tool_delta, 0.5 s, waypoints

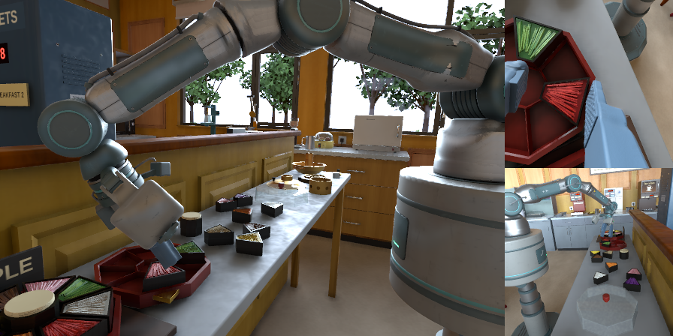R -133 230 488, 44 86 25, 48 1 -88, 68. Base. Camera 309, 0 15 99, 100 -3 0

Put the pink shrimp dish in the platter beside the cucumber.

R595336551484457547497 B500500500
